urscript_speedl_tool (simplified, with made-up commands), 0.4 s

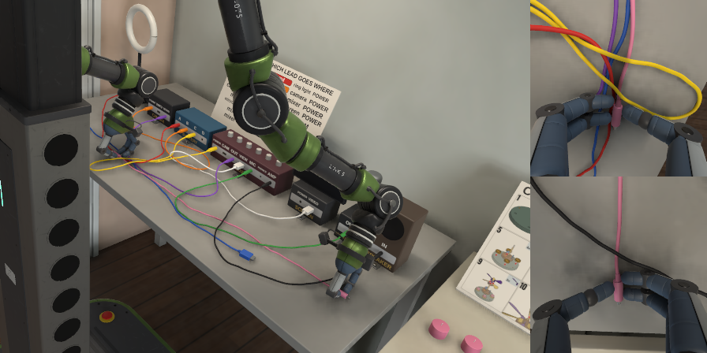R 304 743 803, 0 100 -1, 56 1 83, 8, tips 0 -14 128, 12 12 130, -12 12 130. L -299 742 1241, 1 100 0, -62 0 -78, 10, tips 0 13 129, 12 -14 130, -12 -16 129. Base. Camera 742, 9 50 86, 98 -18 0

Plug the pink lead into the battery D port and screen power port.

right: speedl(in_tool([0.002, 0.000, 0.001, 0.00, 0.00, 0.00]), a=5)
right: rq_move(255)
right: set_thumb([0.000, 0.007, -0.005])
right: set_index([0.000, -0.004, -0.005])
right: set_middle([0.000, -0.003, -0.004])
left: speedl(in_tool([0.000, 0.000, 0.000, 0.00, 0.00, 0.00]), a=5)
left: rq_move(242)
left: set_thumb([0.000, -0.002, -0.003])
left: set_index([0.000, -0.002, -0.003])
left: set_middle([0.000, 0.008, -0.001])
set_base([0.000, 0.000, 0.000])
